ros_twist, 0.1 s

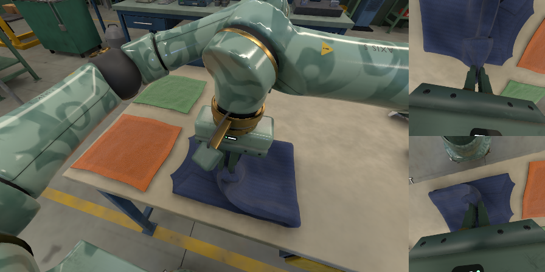R 364 40 986, 0 0 -100, -5 100 0, 8. L 551 45 983, 0 2 -100, -4 100 2, 8. Base. Head 19 49. Camera 184 26 1269, 62 21 -75, 32 -95 0

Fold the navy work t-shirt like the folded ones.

right_twist: {linear: {x: 0.003, y: -0.078, z: -0.004}, angular: {x: 0.00, y: 0.00, z: -0.06}}
right_gripper: {position: 0.006}
left_twist: {linear: {x: -0.001, y: -0.089, z: 0.001}, angular: {x: 0.00, y: 0.00, z: -0.05}}
left_gripper: {position: 0.006}
cmd_vel: {linear: {x: 0.000, y: 0.047}, angular: {z: 0.06}}
head: {pan: 0.00, tilt: 0.00}
